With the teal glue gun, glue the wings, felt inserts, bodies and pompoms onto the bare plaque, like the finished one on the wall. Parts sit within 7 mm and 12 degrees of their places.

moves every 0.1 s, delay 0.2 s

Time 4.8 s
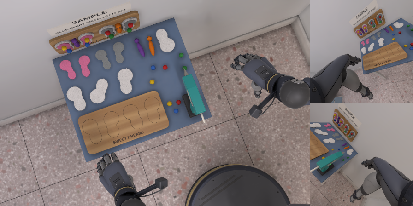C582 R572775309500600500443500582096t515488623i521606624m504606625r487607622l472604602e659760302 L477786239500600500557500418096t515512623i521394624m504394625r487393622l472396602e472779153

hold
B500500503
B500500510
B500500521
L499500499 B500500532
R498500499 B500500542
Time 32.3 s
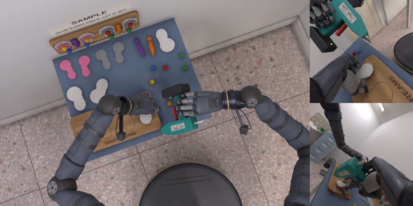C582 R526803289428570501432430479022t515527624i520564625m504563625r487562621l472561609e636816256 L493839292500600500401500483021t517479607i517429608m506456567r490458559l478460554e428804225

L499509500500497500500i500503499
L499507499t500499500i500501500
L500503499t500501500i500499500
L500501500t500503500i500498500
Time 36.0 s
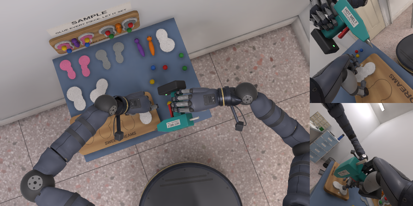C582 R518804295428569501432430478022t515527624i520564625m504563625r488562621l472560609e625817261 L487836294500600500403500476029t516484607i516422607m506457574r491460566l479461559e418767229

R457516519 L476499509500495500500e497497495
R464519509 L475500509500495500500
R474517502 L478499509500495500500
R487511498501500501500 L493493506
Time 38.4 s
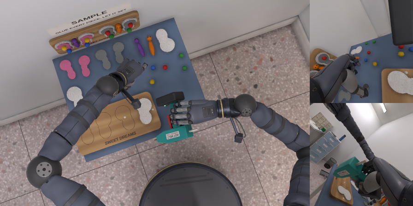C582 R524803279429570502432431477022t516527624i522564625m504563625r488562622l473561609e640817252 L487828326501600499446500416045t515494621i514411622m506457574r491460566l479461559e432754246

L523500536500471500500t501506502i501495502
R500499501 L522500536500470500500t500503500i500499500
L523500535501470501500t499507500i500495500e551503527
L523501535501471501500t499506500i500495500e556507525
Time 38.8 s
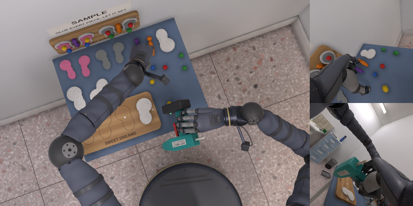C582 R526803276429570502432431477022t516527624i522564625m504563625r488562622l473561609e641817251 L497828341501600499487499401053t516499625i515406626m506457574r491460566l479461559e450752259

L523505535501472501500t499507500i500494500e558521522
L521511533500474500500i500497500e562532519
L516520524500478500500t500503499i500497499
L512523516501483501500
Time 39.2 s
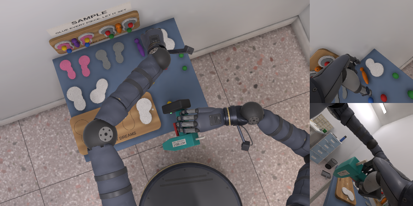C582 R526803276429570502432431477022t516527624i522564625m504563625r488562622l473561609e641816251 L506829355500600500524500403062t515506625i515400625m506457574r491460566l479461559e468757266

L506516508501491501500
L501506502500497500500t500501500
hold
hold
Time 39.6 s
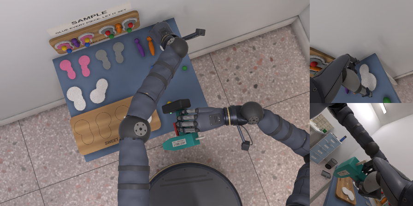C582 R526803276428570502432431477022t516527624i522564625m504563625r488562622l473561609e641817251 L511837363500600500548500412065t515509624i515401626m506457574r491460566l479461559e489769270

L500500499
hold
hold
R500499500
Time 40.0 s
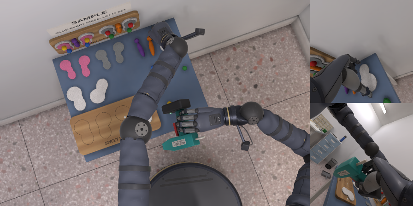C582 R526803276429570502432431477022t516527624i522564625m504563625r488562622l473561609e641817251 L511837363500600500548500412065t515509624i515401626m506457574r491460566l479461559e488769270

hold
R501499500
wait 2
Ri498484494m500491496r500495498l500498500 L500501499t500503499i500493498
L501502499e499506500
L501504500e500510499
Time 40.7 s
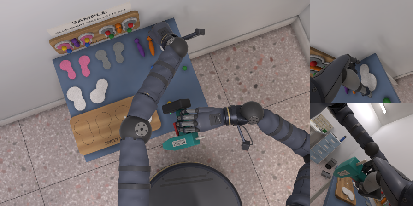C582 R526803276428570502432431477022t516527624i522564625m504563625r488562622l473561609e641817251 L511837363500600500548500412065t515509624i515401626m506457574r491460566l479461559e488769270

L500506500
L500508499
L500507499
L500504500
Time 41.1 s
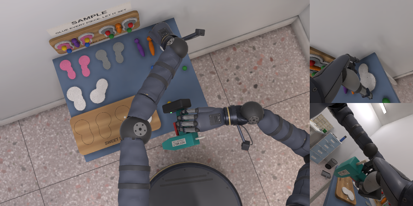C582 R526803276429570502432431477022t516527624i521564625m504563625r487562622l472560609e641817251 L511839363500600500548500412072t515512623i515394624m506457574r491460566l479461559e489773269

hold
hold
Lt500491501i500504501
hold
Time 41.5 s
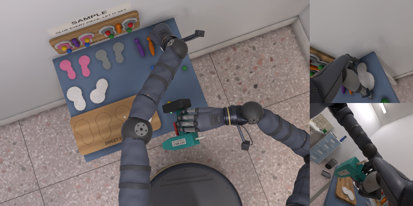C582 R526803276429570502432431477022t516527624i521564625m504563625r487562622l472560609e641817251 L511841363500600500548500412072t515512623i515394624m506457574r491460566l479461559e489773269

Lt500492501i500505501e498505499
hold
L499501499t500491502i500506502m500500498r500500498l500500498
Li500507502m500500497r500500497
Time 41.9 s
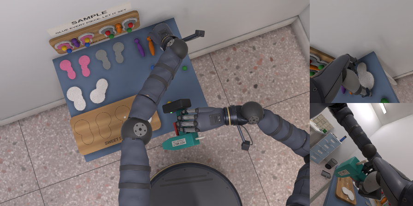C582 R526803276429570502432431477022t516527624i521564625m504563625r487562622l472560609e641816251 L511841363500600500548500412064t515507624i515399625m506457574r491460566l479461559e489775269

Lm500500497l501500497
Lm500500497r500500497
Lm500500497r499500497l501499498
Lt500490502m500500497l500500498
Lm500500497r500500497l500500498
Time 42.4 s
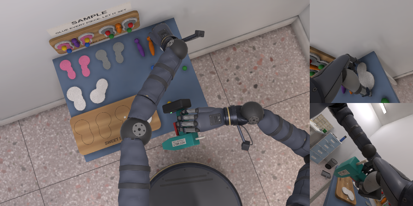C582 R526803276429570502432431477022t516527624i521564625m504563625r487562622l472560609e641817251 L511841363500600500548500412064t515507624i515399625m506456570r491460562l479461556e488775269

L500499500
L500493500m500500497r500499498l500499498
L500485500500501501500e493495499
L499477497501507501500
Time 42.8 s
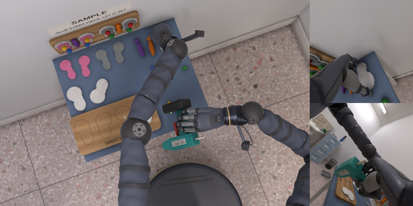C582 R526803276429570502432431477022t516527624i521564625m504563625r487562622l472560609e641817251 L511840362500600500548500412063t515506624i515399625m506456567r490460559l479460554e488774269

L496474492500513500500m500499499r500499499l500499499
Rt499534487i500483494l499498500 L492478485500519499500
L489485479500525499500
L487492474500529500500
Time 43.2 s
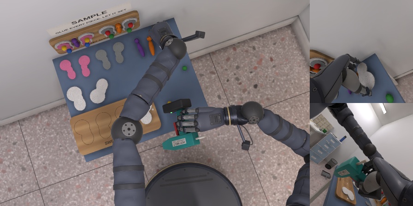C582 R526803276428570502432431477022t516527624i521564625m504563625r487562622l472560609e641817251 L510831360499600500535501406063t515506624i515399625m506456564r490459558l478459553e474768268

Ri499484494l500501500 L487497472500532500500
R498499501 L487499472499533500500e454499479
R496499503 L487500472499533499500e461500480
R495498503l500498499 L487501473499533499500e467504481
